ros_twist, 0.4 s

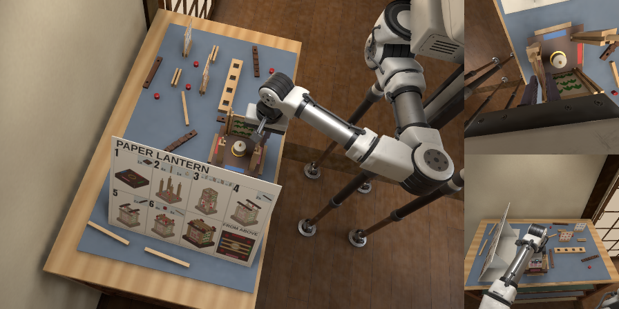R 516 235 954, 0 1 -100, 100 0 0, 18. Base. Camera 575 753 1852, 1 -44 -90, -97 -21 10

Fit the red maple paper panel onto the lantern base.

twist: {linear: {x: 0.009, y: -0.009, z: 0.064}, angular: {x: 0.00, y: 0.00, z: 0.00}}
gripper: {position: 0.018}
cmd_vel: {linear: {x: 0.000, y: 0.000}, angular: {z: 0.000}}
